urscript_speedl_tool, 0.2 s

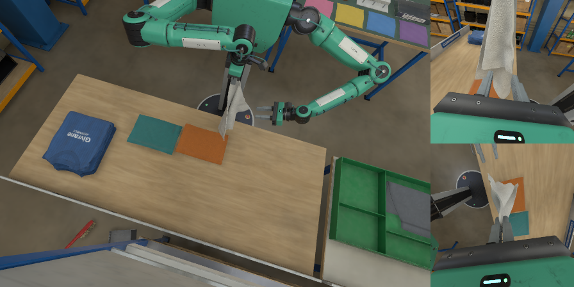R 133 738 580, 0 100 0, -28 0 -96, 4. L 288 948 554, -92 34 20, 23 6 97, 39. Base. Camera 2123, 7 93 37, 100 -8 0

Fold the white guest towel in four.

speedl(in_tool([0.000, 0.000, 0.000, 0.00, 0.00, 0.00]), a=5) # right
rq_move(241) # right
speedl(in_tool([0.023, 0.057, 0.020, 0.30, -0.36, 0.00]), a=5) # left
rq_move(165) # left
set_base([0.000, 0.000, 0.00])
